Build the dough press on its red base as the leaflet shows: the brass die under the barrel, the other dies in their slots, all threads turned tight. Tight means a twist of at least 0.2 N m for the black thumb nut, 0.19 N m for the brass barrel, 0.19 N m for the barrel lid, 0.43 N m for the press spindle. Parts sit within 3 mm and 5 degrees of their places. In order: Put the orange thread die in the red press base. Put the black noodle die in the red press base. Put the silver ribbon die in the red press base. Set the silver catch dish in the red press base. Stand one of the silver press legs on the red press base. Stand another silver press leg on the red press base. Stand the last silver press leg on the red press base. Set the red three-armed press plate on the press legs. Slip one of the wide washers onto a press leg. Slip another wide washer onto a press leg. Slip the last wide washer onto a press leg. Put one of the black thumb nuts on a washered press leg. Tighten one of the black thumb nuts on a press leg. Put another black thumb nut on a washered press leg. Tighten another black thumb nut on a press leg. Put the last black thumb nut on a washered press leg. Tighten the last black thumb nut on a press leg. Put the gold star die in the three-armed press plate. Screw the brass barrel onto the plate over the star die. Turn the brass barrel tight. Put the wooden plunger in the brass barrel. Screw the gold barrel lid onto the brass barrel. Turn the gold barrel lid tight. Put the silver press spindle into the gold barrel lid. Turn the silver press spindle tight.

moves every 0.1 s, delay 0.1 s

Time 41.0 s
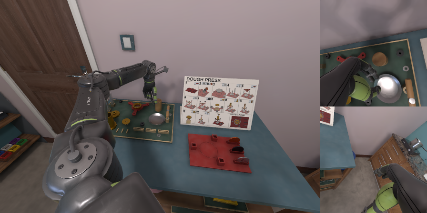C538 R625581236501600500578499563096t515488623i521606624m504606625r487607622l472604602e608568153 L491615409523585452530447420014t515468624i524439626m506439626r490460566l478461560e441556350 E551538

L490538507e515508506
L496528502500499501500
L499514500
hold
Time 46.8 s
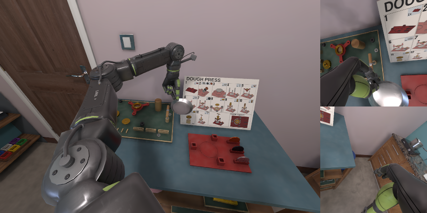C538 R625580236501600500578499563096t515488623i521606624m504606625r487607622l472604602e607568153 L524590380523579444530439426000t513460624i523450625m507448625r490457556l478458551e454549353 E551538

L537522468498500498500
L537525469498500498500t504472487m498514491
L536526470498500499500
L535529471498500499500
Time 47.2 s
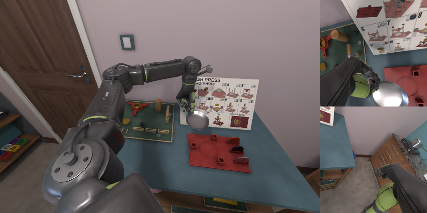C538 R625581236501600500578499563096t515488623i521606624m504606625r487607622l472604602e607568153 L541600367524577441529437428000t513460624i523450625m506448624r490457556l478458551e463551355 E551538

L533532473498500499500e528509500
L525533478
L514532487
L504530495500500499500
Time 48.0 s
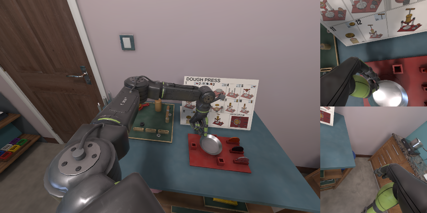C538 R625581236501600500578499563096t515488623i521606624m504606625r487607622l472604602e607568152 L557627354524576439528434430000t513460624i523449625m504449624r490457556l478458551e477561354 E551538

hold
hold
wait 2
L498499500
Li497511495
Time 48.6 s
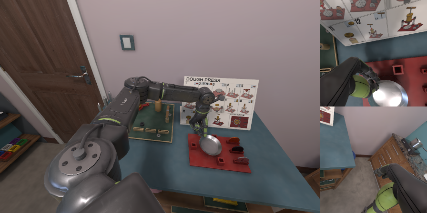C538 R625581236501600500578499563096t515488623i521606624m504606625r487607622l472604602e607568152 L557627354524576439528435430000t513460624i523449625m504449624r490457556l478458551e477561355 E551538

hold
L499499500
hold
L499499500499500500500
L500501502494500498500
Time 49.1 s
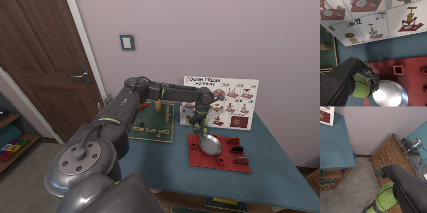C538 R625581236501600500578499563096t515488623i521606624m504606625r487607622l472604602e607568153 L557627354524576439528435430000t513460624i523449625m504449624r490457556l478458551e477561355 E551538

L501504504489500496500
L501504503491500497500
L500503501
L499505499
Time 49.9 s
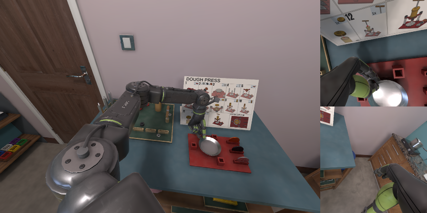C538 R625581236501600500578499563096t515488623i521606624m504606625r487607622l472604602e607568153 L558633355527567431526426438000t513460624i523449625m504449624r490457556l478458551e477566354 E551538

L499510500
L499506499
hold
hold
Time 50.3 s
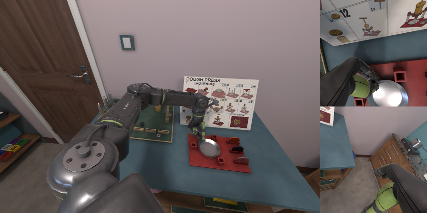C538 R625581236501600500578499563096t515488623i521606624m504606625r487607622l472604602e607568153 L558637355527567431526426438000t513461624i523449625m504449624r490457556l478458551e478568354 E551538

hold
Lt502484494i499507498m501508496
Lt500498500i500501500m500501500
Lt500502500i500498500m499498500
Lt500503500i500493501m499496500
Lt500505499i500489500m499491500r500501502l500501501
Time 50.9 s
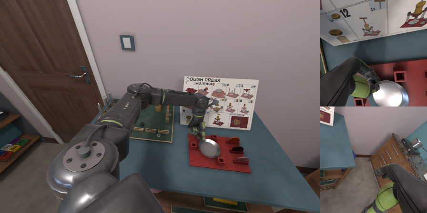C538 R625581236501600500578499563096t515488623i521606624m504606625r487607622l472604602e607568153 L558637355527567431526426438000t513463625i523449626m505449624r490457556l478458551e478568354 E551538

Lt501505499m500487502r500501504l500501503
L498500500t502504499i500495499m501485503l500501504
Lt502501500m502484504r500501506l501502506
L497499504i501498500m502483505e501495501
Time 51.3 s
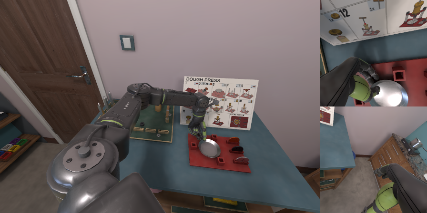C538 R625581236501600500578499563096t515488623i521606624m504606625r487607622l472604602e607568153 L558636355527567431526426438010t514468624i523440625m504446622r490458559l478459553e478568354 E551538

L495493509m503483505r500501505l500500502e498494501
L494488510i500500501m503483505r500500502l500500502e496495501
L496486506i500501500r500500502
L498487502m501498501l501501502
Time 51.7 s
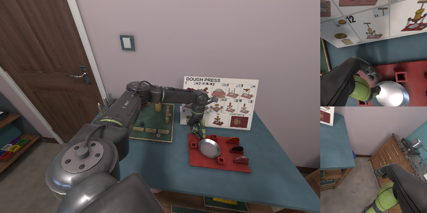C538 R625581236500600500578499563096t515488623i521606624m504606625r487607622l472604602e607568153 L557633358527567431526426438019t515468624i524438625m507431626r490460565l478460558e477565354 E551538

L499492500m499509499
L499496499m498511498
Lm498509498
Lm499504499
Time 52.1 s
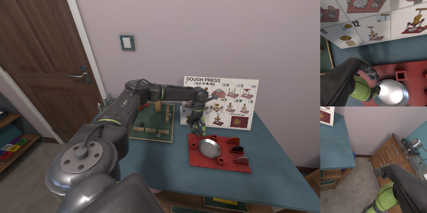C538 R625581236501600500578499563096t515488623i521606624m504606625r487607622l472604602e607568153 L556630358527567431526426438016t515468624i524439625m507434626r490460566l479461560e477564354 E551538

Li500498501m500502500
Lt499509502i499488503m499508494
Lt499524503i498473503m499518478
Lt500535500i496465499m499518462
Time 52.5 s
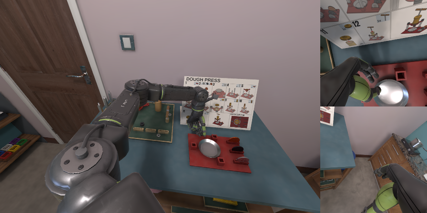C538 R625581236501600500578499563096t515488623i521606624m504606625r487607622l472604602e607568153 L556630358527567431526426438020t515473626i524431628m506444621r490460566l479461560e477564354 E551538

Lt501534496i494469495m501507461
Lt501522496i494481495m501501476
Li497485496m501500490
Li497486496m500500495
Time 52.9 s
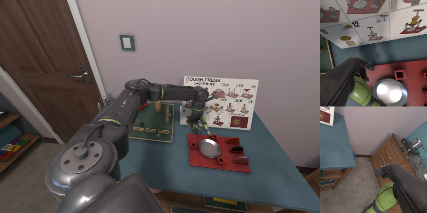C538 R625581236501600500578499563096t515488623i521606624m504606625r487607622l472604602e607568153 L557629358527567431525426438065t515510623i518404626m506456579r490460566l479461560e477564355 E551538

Li496485495
Li496484494
Li496483493
Li497482492
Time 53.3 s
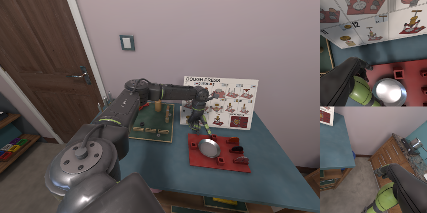C538 R625581236500600500578499563096t515488623i521606624m504606625r487607622l472604602e607568153 L557629358527567431525426437068t515512623i515402626m506456575r490460566l479461560e477564355 E551538

L494499501t500490501i499506499
L491487502500500501500t500489501i501509500
L485473504502501500500t500486501i501513501
L474463507505502500500t500488500i501512500
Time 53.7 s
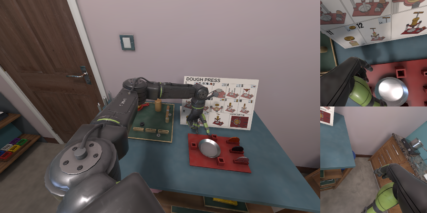C538 R625581236500600500578500563096t515488623i521606624m504606625r487607622l472604602e607568152 L555625358527568432525427437055t515502624i515407625m506456575r490460566l479461560e475563354 E551538

L463463509506502500500t499488500i500512500
L457469510507503499500t499488500i500511500
L453475512508504500500t500498500i500502500
L452480513508504500500t501490499i501510499m500500498r500500499l500500499
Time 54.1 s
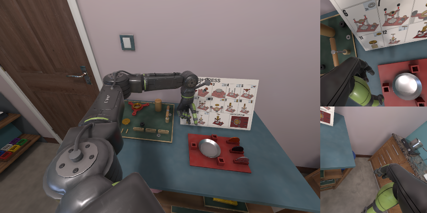C538 R625581236501600500578499563096t515488623i521606624m504606625r487607622l472604602e607568153 L538611363525575438522434429034t514488625i515421626m506456575r490460566l479461560e460557355 E551538

L451483513508504500500t500498500i500504500m500500499r499500500l500499500
L450485512509504501500t500497500l500500501
L449487512509505501500t500496500i500505500l500500501
L449488512509505501500t501485498i501514497m500500498r500500497l500500498
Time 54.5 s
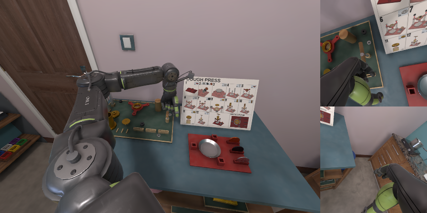C538 R625581236501600500578499563096t515488623i521606624m504606625r487607622l472604602e607568153 L517604369521583448518444419028t515484624i515425625m506456573r490460566l479461560e440555350 E551538

L449490513509505501500t500499500i500499500m500500501r501500500l500500499
L449491513509505501500
L449492512509505501500r500500502
Re500501500 L449493512510505501500e467508472
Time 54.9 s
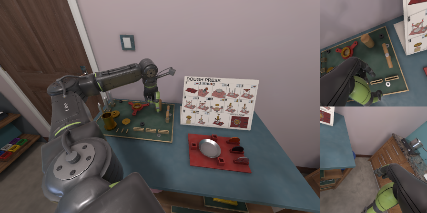C538 R625581236501600500578499563096t515488623i521606624m504606625r487607622l472604602e608568153 L494601376517589458512456411024t515481624i515426625m506456574r491460566l478461559e423556340 E551538

L449494512510505502500
L450494512509505502500i500499500
L449495513509505502500
L449495513509505502500
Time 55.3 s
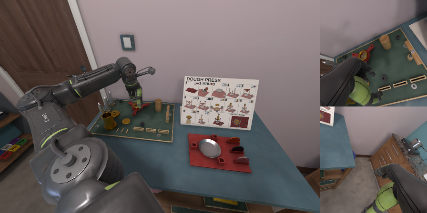C538 R626580236501600500578499563096t515488623i521606624m504606625r487607622l472604602e608568153 L471598382512595470505470405027t515482624i515425625m506456574r490460566l478461559e409559327 E551538

L449496512509505502500e481508471
L449497512509505502500e485509474
L449498513508505503500e486508474
L449499513508505503500e489506477
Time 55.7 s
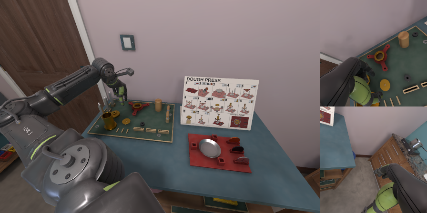C538 R626581236501600500578499563096t515488623i521606624m504606625r487607622l472604602e608568153 L448598389507598483499483402027t515482624i515424625m506456574r490460566l478461559e401562315 E551538

L450499513508505503500e491508479
L450500513508505503500
L450502513507505502500
L450503513507504502500
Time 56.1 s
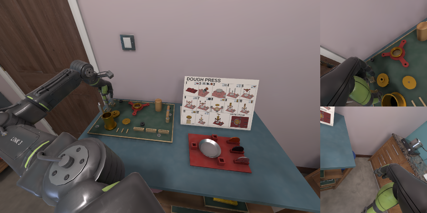C538 R626581236501600500578499563096t515488623i521606624m504606625r487607622l472604602e608568153 L426598395503600493491494401027t515482624i515424625m506456574r490460566l478461559e397565306 E551538

L455507511506503502500
L467510508503502502500
L481509505
L493504502
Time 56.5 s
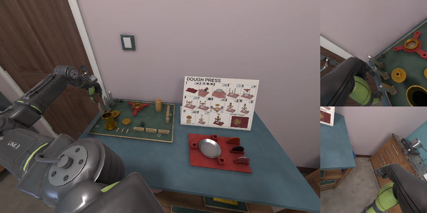C538 R626580236501600500578499563096t515488623i521606624m504606625r487607622l472604602e608568153 L408602400500600499487500401027t515482624i515424625m506456574r490460566l478461559e396567303 E551538

hold
hold
hold
hold
L502499499
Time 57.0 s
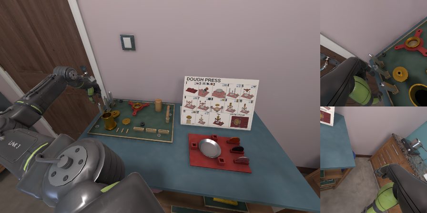C538 R626580236501600500578499563096t515488623i521606624m504606625r487607622l472604602e608568153 L407603400500600500487500401027t515482624i515424625m506456574r490460566l478461559e396567303 E551538

L503499499
hold
hold
hold
L501506499t500495500i499505500
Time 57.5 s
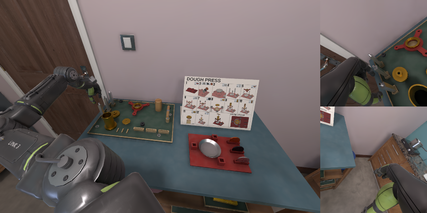C538 R626580236501600500578499563096t515488623i521606624m504606625r487607622l472604602e608568153 L407603400500600500487500401027t515482624i515424625m506456574r490460566l478461559e396567303 E551538

L501514499e501509498
L501517499t500495500i500505500e501510498
L501517500t500496500i500506500e500505498
L501516500t500496500i500506500
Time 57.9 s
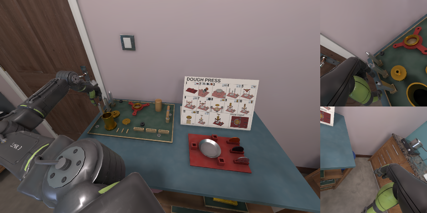C538 R626581236501600500578499563096t515488623i521606624m504606625r487607622l472604602e608568153 L408608400500600500487500401020t515478624i515428626m506456574r490460566l478461559e396570302 E551538

L501513500t500496500i500506500
L501507499t500496500i500506500
L501502499t500496500i500506500
Lt500496500i501506500
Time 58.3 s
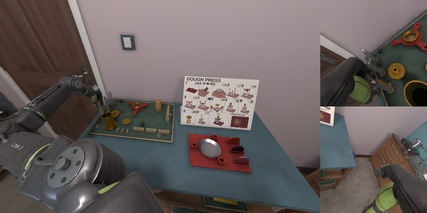C538 R626580236501600500578499563096t515488623i521606624m504606625r487607622l472604602e608568153 L408614400500600500487500401012t515473624i515435626m506456574r490460566l478461559e396571302 E551538

Lt500495500i501506500
Lt500495500i501506500
Lt500499500i500502500
Lt501490497i502512496m500500499r500500499
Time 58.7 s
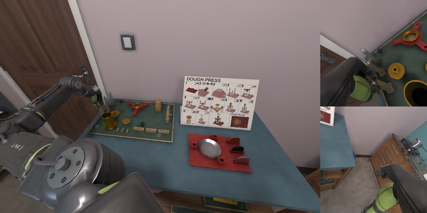C538 R626580236501600500578499563096t515488623i521606624m504606625r487607622l472604602e608568153 L408614400500600500487500401005t515469625i516441626m506456574r490460566l478461559e396571302 E551538

Lt502479492i504521490m500500497r500500497l501500497
Lt503471488i505527486
Lm500500497r500500497
Li501528486m500500497r500500497l501499498
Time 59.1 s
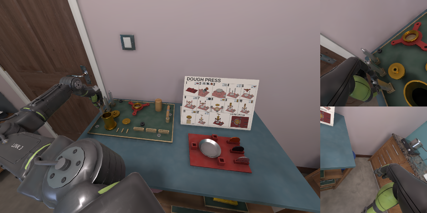C538 R626580236501600500578499563096t515488623i521606624m504606625r487607622l472604602e608568153 L408614400500600500487500401003t516468624i521443626m506456572r490460564l479461557e396571302 E551538

Lt504473489m500500497l501499498
Li505527487m500500497r500500497l500500498
Lm500500497r500500497l500500498
L501491499
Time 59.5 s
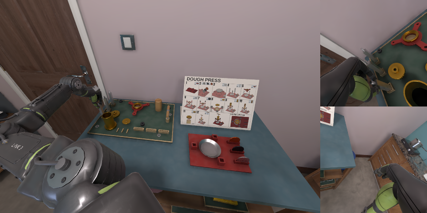C538 R626580236501600500578499563096t515488623i521606624m504606625r487607622l472604602e608568153 L408614400500600500487500401003t514468624i516443625m506456568r490460561l479460554e396571302 E551538

L501478499t505472489m500500497r500499497l500499498
L508465500
L519458500m500500497
L531460499e502491508
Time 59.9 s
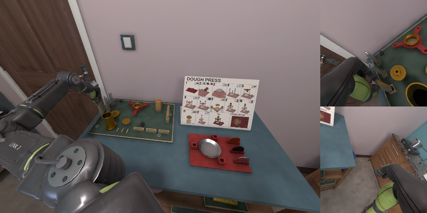C538 R626580236501600500578499563096t515488623i521606624m504606625r487607622l472604602e608568153 L409606400500600500487500401003t514468624i516443625m506456565r490459557l479459552e396568302 E551538

L542467498m500499498r499499499l500499499e504494512
L549474497
L552481495
L553486494r500498499
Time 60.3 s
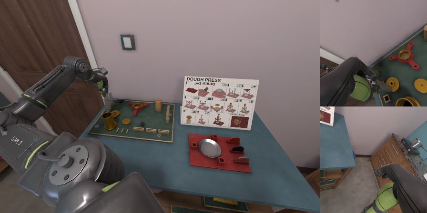C538 R626580236501600500578499563096t515488623i521606624m504606625r487607622l472604602e608568153 L425591399500600500487500401003t514467624i516443625m506455563r490458556l478458551e397564307 E551538

L554489493
L554491493
L554492492
L554494490e515498524
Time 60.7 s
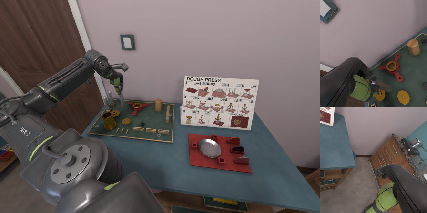C538 R626580236501600500578499563096t515488623i521606624m504606625r487607622l472604602e608568153 L449587397500600500488500401003t514467624i516443625m506455563r490457556l478458551e401561315 E551538

L554496489
L554496489t506472488
L554497488
L554498488
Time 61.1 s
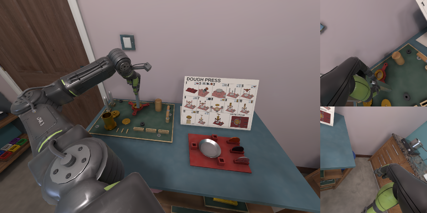C538 R626581236501600500578499563096t515488623i521606624m504606625r487607622l472604602e608568153 L472585392500600500488500401003t514468624i516443625m506455563r490457556l478458551e409558327 E551538

L554499487
L553500486
L552500485
L552501484
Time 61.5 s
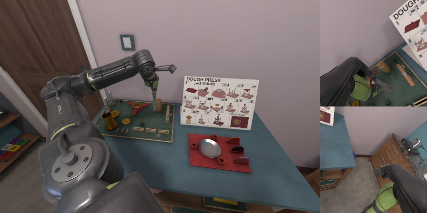C538 R625581236501600500578499563096t515488623i521606624m504606625r487607622l472604602e608568153 L496585387500600500488500401003t516467624i516443626m506455563r490457556l478458551e422555339 E551538

L552501483500500499500
L551502483e543492519
L551503482t503473489e545492517
L550503481
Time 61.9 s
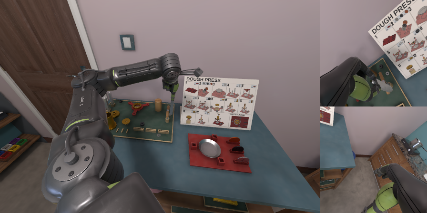C538 R625580236501600500578499563096t515488623i521606624m504606625r487607622l472604602e608568153 L519586380500600499488499401003t516467624i516443626m506455563r490457556l478458551e440552349 E551538

L550505481
L550506480
L549507479
L548508479
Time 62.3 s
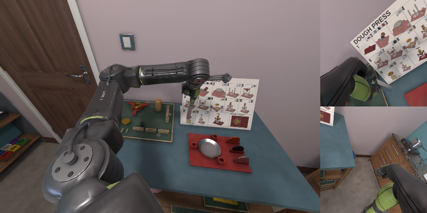C538 R625580236501600500578499563096t515488623i521606624m504606625r487607622l472604602e607568153 L541588372500600500488500401003t516467624i516443626m506455563r490457556l478458551e462551355 E551538

L548510478
L546514477e548502494
L544517478e546504491
L536520481e539507490
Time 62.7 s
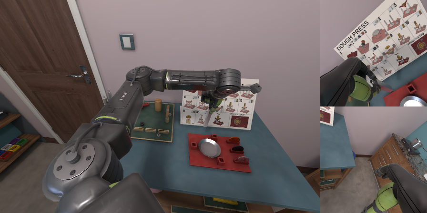C538 R625580236501600500578500563096t515488623i521606624m504606625r487607622l472604602e607568153 L563594363500600500488500401003t516467624i516443626m506455563r490457556l478458551e484552354 E551538

L522522487
L510516493
L502506498
hold
